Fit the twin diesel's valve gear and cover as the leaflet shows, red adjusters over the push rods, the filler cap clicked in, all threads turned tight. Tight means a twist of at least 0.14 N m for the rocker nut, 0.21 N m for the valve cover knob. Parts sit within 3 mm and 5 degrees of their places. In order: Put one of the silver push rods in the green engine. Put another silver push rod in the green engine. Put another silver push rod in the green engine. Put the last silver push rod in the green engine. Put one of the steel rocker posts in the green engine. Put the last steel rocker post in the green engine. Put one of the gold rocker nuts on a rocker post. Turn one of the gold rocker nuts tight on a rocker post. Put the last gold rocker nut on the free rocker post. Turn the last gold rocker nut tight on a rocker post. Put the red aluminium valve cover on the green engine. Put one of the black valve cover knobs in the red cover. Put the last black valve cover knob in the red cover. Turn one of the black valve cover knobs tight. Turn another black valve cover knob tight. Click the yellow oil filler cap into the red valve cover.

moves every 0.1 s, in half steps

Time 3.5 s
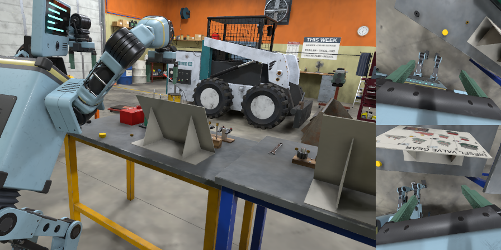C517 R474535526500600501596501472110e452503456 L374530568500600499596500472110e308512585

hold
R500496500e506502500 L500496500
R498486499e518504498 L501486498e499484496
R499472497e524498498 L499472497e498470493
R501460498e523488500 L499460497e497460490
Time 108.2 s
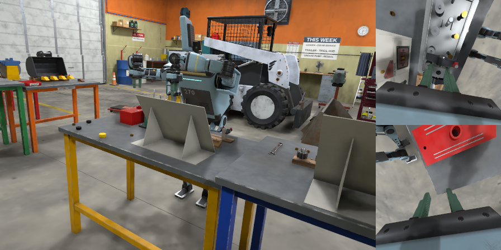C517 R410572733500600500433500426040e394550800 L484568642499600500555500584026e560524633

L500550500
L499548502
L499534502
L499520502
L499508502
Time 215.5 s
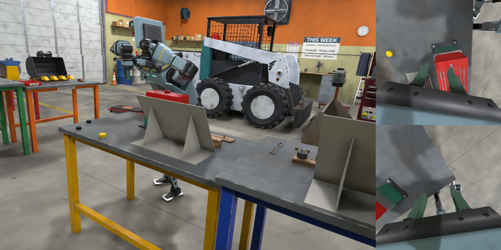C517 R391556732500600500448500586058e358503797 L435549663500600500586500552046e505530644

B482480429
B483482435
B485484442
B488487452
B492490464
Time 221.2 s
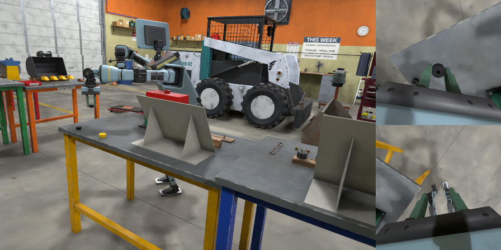C517 R365564790500600499471501596052e364512868 L349594663500600500594500533030e426542669

R426534597 L564404529
R426532597502500501500 L583416536
R426532597 L596426540e581476463
R425534599 L599432544e583478468
R426532597 L599436545e574484475
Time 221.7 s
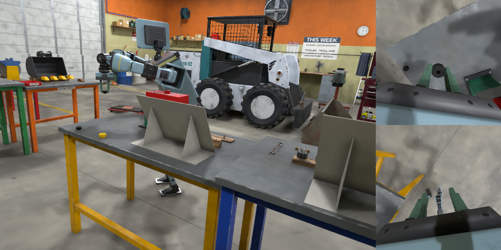C517 R344573817500600500471500596052e366522891 L371572672499600500595501533030e446534659

R426534597 L600436546e571486480
R424532596 L601434544
R431528586 L599432544
R445526572e515514529 L599434544
R464516547e509508516 L590442540
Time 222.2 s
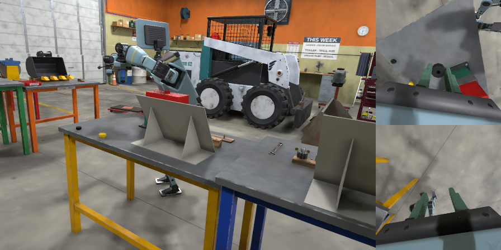C517 R326582841501600500471501596052e371530903 L398554684500600499595500532030e463531655

R484506520e504504506 L573452532e539486497
L548468521e527482501
L520486509
hold
L498500499500500500500
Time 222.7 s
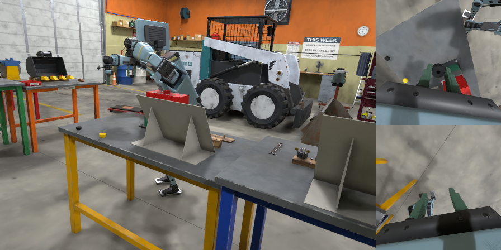C517 R324583844500600500471500596052e372530904 L409547689501600500595499532030e469528655

hold
hold
hold
R501498498
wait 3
B500501501
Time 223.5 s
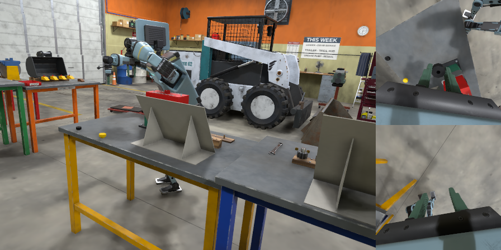C517 R324582843500600500471500596052e372530904 L409547689501600500595500532030e469528655

B501503503
B502507507
B502510511
B503514515
B504517518
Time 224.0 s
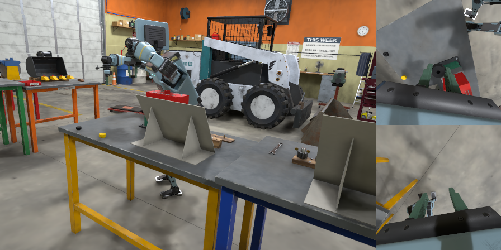C517 R323582834500600500468500595052e369530896 L413547683501600500594500535030e473528651

B504521521
B504524524
B505526528
B506528531
B506531533
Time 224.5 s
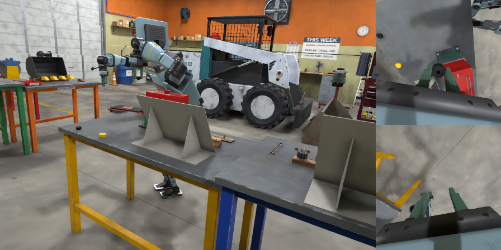C517 R323582806500600500459500591052e362530872 L427547664500600500590500544030e490528638

B507533534
B507535537
B507537538
B507538540
B507538540
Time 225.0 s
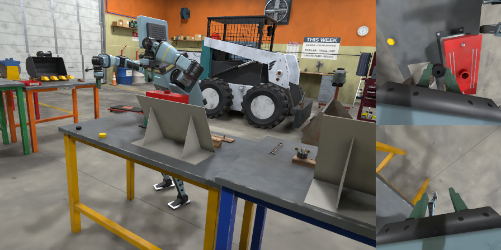C517 R326582766500600500447500585052e356530837 L449547639500600500583500556030e515528622

R500500500 B507539541
B507540542
B507540542
B507539541
B507538540
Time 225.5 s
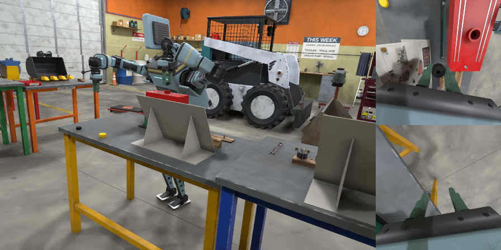C517 R337582722500600500434500576052e355530796 L478548616500600500573500569030e546528610

B507537539
B507535537
B507534536
B506532534
B506530531
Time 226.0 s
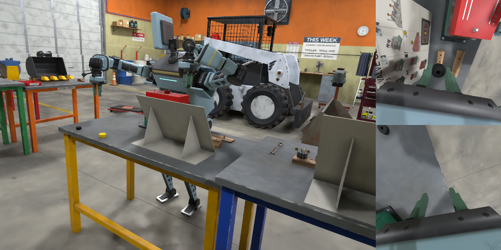C517 R352582684500600500425500566052e360530761 L506547599500600500563500578030e575528602

B506527528
B505524526
B504521523
B504518519
B503515516
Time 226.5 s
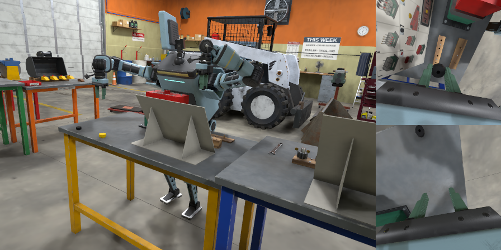C517 R365582660500600500419500558052e365530737 L527547590500600500555500583030e594528600

B502512513
B502508509
B501505505
hold
hold
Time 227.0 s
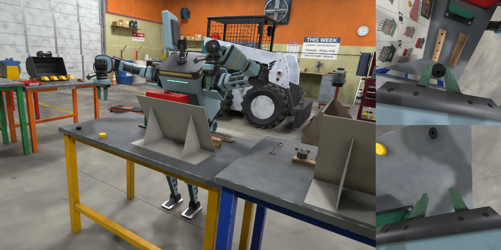C517 R369582653500600500417500556052e368530730 L533548588500600500553500585030e600528599

hold
hold
hold
hold
R501510498e493546495 L500510500e500508500
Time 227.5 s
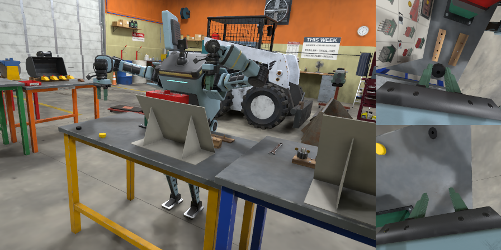C517 R369582653500600500417500556052e368530730 L533548588500600500553500585030e600528599

R501526498e487606489 L498524499e499522497
R499540502e488634485 L498536499e499534497
R497534501e496628482 L500534500e499536497
R500520500e502606477 L502522501e501526498
R500504500e505568479 L502506501
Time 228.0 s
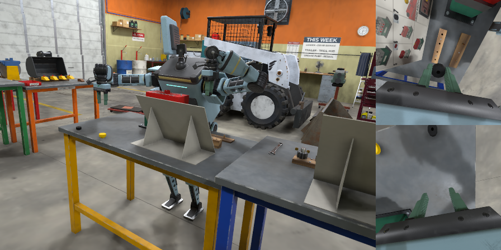C517 R369590653500600500417500556052e366560726 L533555588500600500553500585030e600536599

Re504532489
hold
L500500500
hold
R494506492
R481522476500498500500e500486487
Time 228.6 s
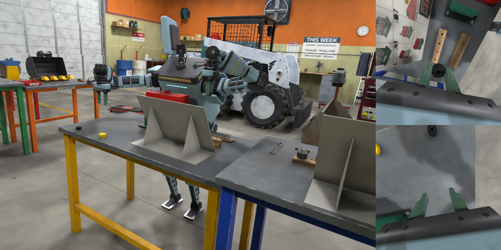C517 R369590653500600500417500556052e366564724 L533555588500600500553500585030e600536599

R464538458500494500500e501478479
R448548443499492502500e506488460
R440556434499492502500e513508445
R440558430499492502500e519512435
R442558431499492502500e523510428
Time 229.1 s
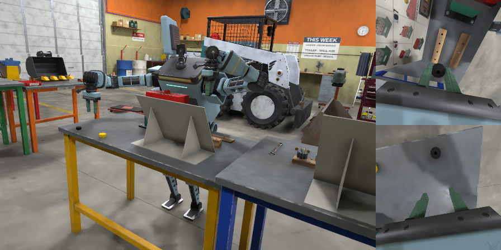C517 R356603638500600501414500551052e369563712 L533555588501600500553500585030e600535599

R444556436499492502500
R447552439497492501500
R455542448497494501500
R465532462499496502500
R481516481
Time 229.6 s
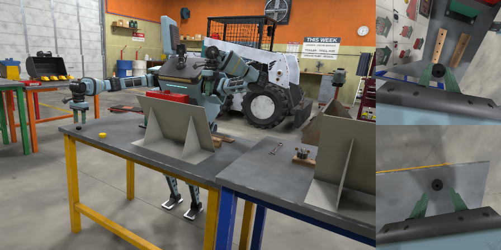C517 R343616623501600500411500546052e378564692 L533555588501600500553500585030e600535599

hold
hold
hold
hold
R501502498500502500500
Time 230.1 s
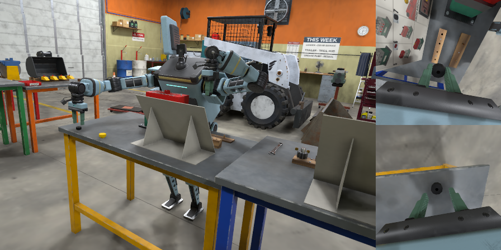C517 R342616623500600500411500545052e379564691 L533555588501600500553500585030e600536599

R502514494500514500500
R501526490500524500500
R501534492500518500500
R501534496
R499524502
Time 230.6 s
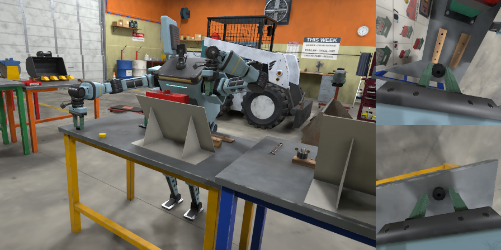C517 R343623621500600500417500556052e381567688 L533555588501600500553500585030e600536599

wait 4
R500500500
hold
hold
R497500501
hold
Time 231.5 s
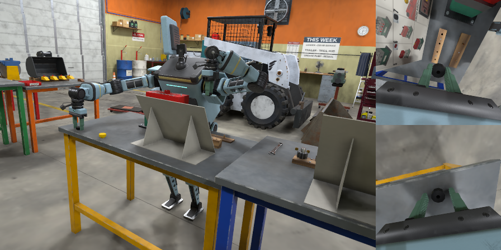C517 R342624622500600500417500556052e381567688 L533555588501600500553500585030e600536599

R500500500
hold
R500500500500500500460
R500500500500500500460
R500500500500500500460
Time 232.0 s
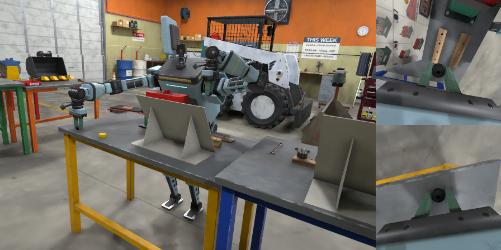C517 R342624621500600500417500556030e381567688 L533555588501600500553500585030e600536599

R500500500500500500465
hold
hold
R508488503500492500500 L490502511500480500500
R520464509500478500500 L472504532500446500500
R536448517500458500500 L457504549500424500500
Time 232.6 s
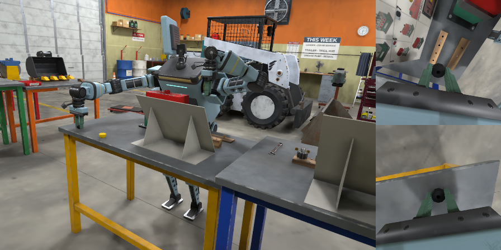C517 R344621622499600500413500549029e379567692 L530555591501600500536499593030e599534598

R556444526501436498500 L454504554497416501500e475470493
R573446532501420498500 L455504554499412502500e472468494
R581446535501414498500 L455504556499410502500e467468492
R582444538503410499500 L452506557499408502500e463460496
R582442538503408499500 L450506557499406502500e460454499
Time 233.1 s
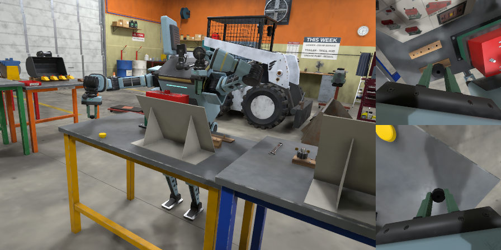C517 R363605630499600499402499480029e371564706 L518557606500600499456501590030e590525596

R584442538503406499500 L450504557501404503500e456454499
R585442536503406499500e490472522 L450506557501404503500e453452502
R583442536503408499500e491454520 L450506557499406502500e451448508
R583444536503408499500e493440519 L450506557499406502500e447448511
R582442538501408498500e497446514 L453504555501408503500e442460507
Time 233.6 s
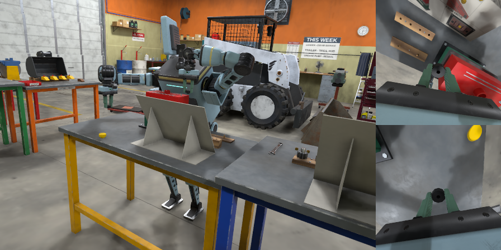C517 R385590640499600500452499412029e368554713 L504558621500600499403500523030e577512598

R585440536501406498500e499448508 L456504552501412503500e439482493
R583442536503408499500e504450501 L464504540502430501500e442502484
R583442536503408499500e507444498 L480502521500464500500e466506488
R583444536503406499500e508450494
R585440536501406498500e513442494 L502500501499498502500
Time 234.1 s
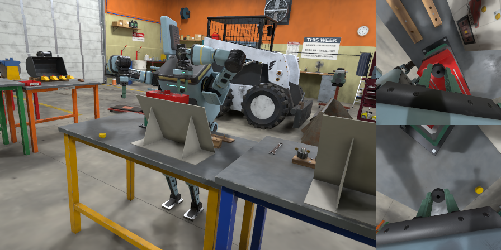C517 R407574650499600500536500407029e369540714 L497559630500600500403500474030e566510596

R583442536501408498500e515448488
R583444536502408501500e521442484 L500500500
R583450536502408501500e521452478
R583460536501408498500e521470469
R583474536501408498500e520484462
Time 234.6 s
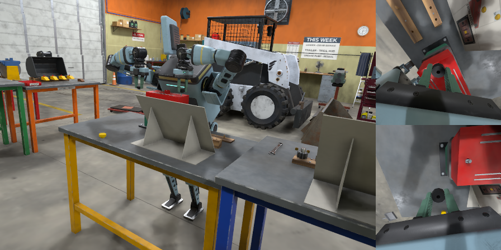C517 R429561660499600500594500466029e374528709 L497559630500600500403500474030e566510596

R583482536503408499500e523488453
R580490532503412499500e528492446
R570502529501422498500e524502449
R553508523501442498500e518506460
R528506512501470498500e512502479
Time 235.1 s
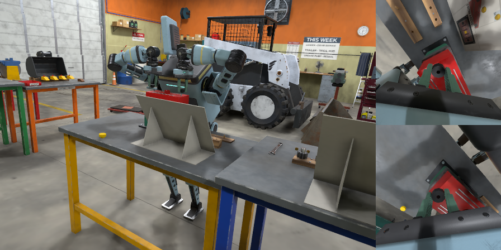C517 R448559668500600500592500539029e380526697 L497559630500600500403500474030e566510596

hold
hold
hold
R503502484 L495502513502500501500e489506494
R506504470e514490486 L491504525e474512489
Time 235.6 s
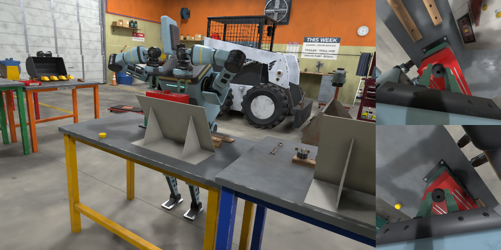C517 R450560667500600500591500542029e381526695 L497559632499600500403499474030e565510595

R507506473501500503500e513482492 L492506523e475514487
R503506484e508484501 L495506513e484512490
R502512494e501496503 L500510506e492510493
R501514498 L499514502
R500514500 L500514500
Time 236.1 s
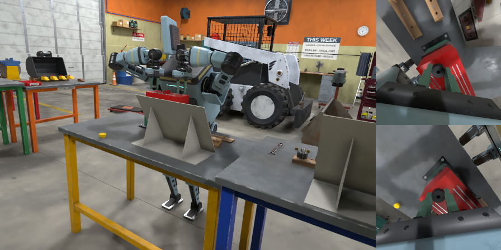C517 R451563664499600501591500542029e383524694 L496562634499600500403499474030e561513593

R500510500 L501512498
hold
R498504499500508500500 L501512498500508500500
R498504499500546500500 L501512498500544500500
R498504499500586500500e501470522 L501512498501580498500
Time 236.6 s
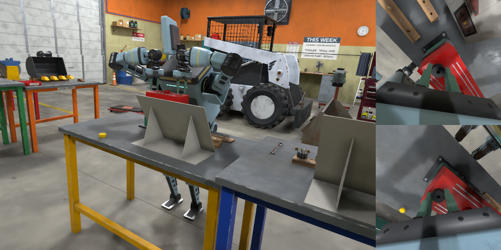C517 R451563664500600501598500521029e382524695 L496562635499600500400499495030e561514592

R498504499500606500500 L499510497501598498500
R498504499500608500500 L498508499501600498500
R498504499498608499500 L500502500501602498500e483526488
R498504499498610499500 L498500499500602500500
R498504499500612500500 L497500501500602500500
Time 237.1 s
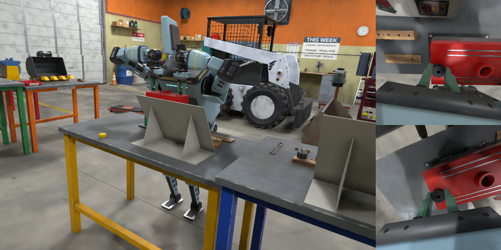C517 R451563664500600500570500429029e384515701 L496563634500600500437500578029e556523588

R498504499500612500500e510464525 L497500501500604500500
R498504499500612500500 L497500501500604500500
R498504499500612500500e514462526 L497500501500602500500
R498504499500608500500 L496500501500600500500e485518495
R498504499500606500500e506488508 L496500501500598500500e494504498
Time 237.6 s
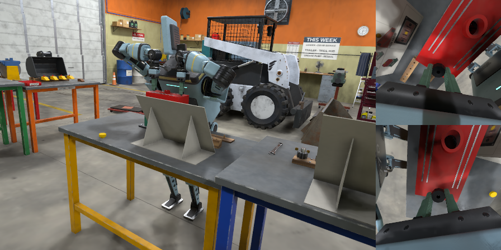C517 R451563663500600500476500403029e387505707 L496563634501600499527501596029e551530585

R498504499500602500500e499500502 L495500502500594500500e498502499
R498504499500600500500e498502499 L495500502500594500500e500500500
R498504499500602500500e498502499 L497500503502594501500e502500501
R498504499498602499500e499502497 L497500503502594501500e500506500
R498504499499602502500e498506495 L497500503502594501500e500502500
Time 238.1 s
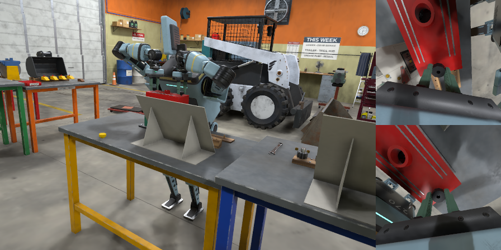C517 R451563663500600499408500462029e387505707 L496563634500600498591501541029e551531585

R498504499500602500500 L497500503500596500500e496506499
R498504499500602500500e502498501 L497500503500594500500e498502499
R498504499499602502500e498506495 L497500503503594499500e497502497
R498504499500602500500e498504495 L497500503503594499500e504496501
R498504499500602500500e499504496 L497500503502594501500e498504499
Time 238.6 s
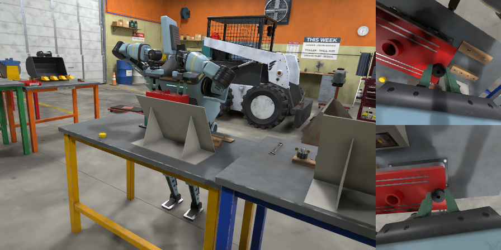C517 R451563663500600500415500552029e387505707 L496563634500600498590500456029e551531585

R498504499500602500500e498506495 L499500504500594500500e500500500
R498504499500602500500e501500498 L499500504500598500500e496506499
R498504499499604502500e501500498 L499500504500598500500e501502496
R498504499499580502500 L499500504503600499500e500502500
R498504499500538500500 L499500502501602498500e504496501
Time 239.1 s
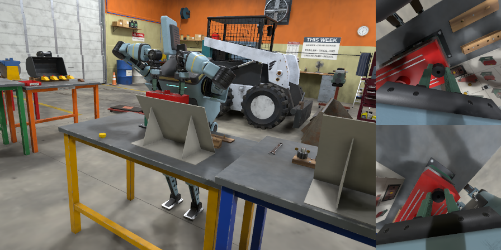C517 R451563663499600500480500598029e388505707 L496563634499600499520499402029e551532585

Re496504499 L499500502501576498500
L499500502500534500500
L499500502502508501500
hold
R498504499500500500513 L499500502502500501513
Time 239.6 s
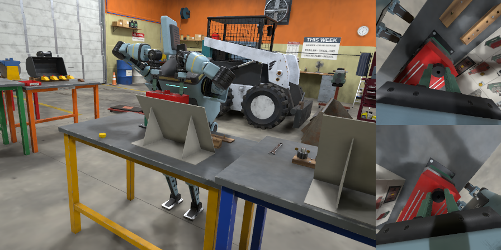C517 R451563663499600500481500598029e387505707 L496563634498600499495499400029e551533585

L499500502500500500500
hold
hold
hold
hold
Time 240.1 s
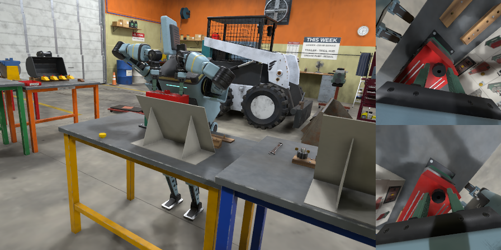C517 R451564663499600500481500598042e387506706 L496563634498600499495499400042e550532585

hold
R500498500500472500500e489520488 L500500500500472500500e518470509
R500498500500428500500 L500500500500428500500e531452513
R500500500500402500500 L501500498502400501500e528456516
R500500500500394500500 L500500500502394501500
